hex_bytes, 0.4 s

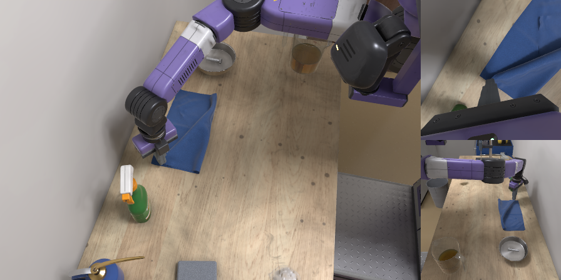R -156 918 491, 0 100 0, 81 0 58, 0. Camera 950, -1 86 52, 100 1 0

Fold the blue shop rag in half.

8B67188997FB8038AAD61
